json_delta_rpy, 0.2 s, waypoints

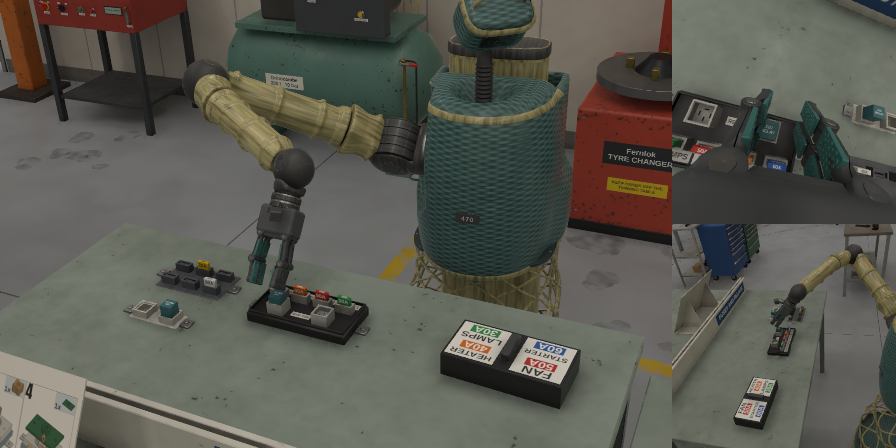R 734 -292 109, 61 -6 -79, -10 -100 0, 40. Base. Camera 2070 420 1049, -81 -34 -48, -35 93 -5

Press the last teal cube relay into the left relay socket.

{"arm": {"position": {"x": 13.7, "y": -41.3, "z": 5.5}, "rotation": {"roll": 0.1, "pitch": 0.1, "yaw": 0.0}}}
